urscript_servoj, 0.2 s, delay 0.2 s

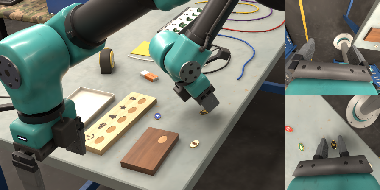R joints -24 55 98 -31 68 -3, 573 -70 851, -31 -39 -87, -80 60 2, 30. L joints 6 30 92 -24 58 6, 629 419 1004, 0 0 -100, 0 -100 0, 94. Camera 198 801 1452, 47 -72 -52, -86 -50 -9
servoj([-0.4121, 0.9684, 1.7187, -0.5447, 1.1909, -0.0546]) # right
rq_move(174) # right
servoj([0.1120, 0.5260, 1.6102, -0.4148, 1.0042, 0.1120]) # left
rq_move(0) # left

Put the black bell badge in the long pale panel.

servoj([-0.4049, 0.9826, 1.7284, -0.5562, 1.1682, -0.0437]) # right
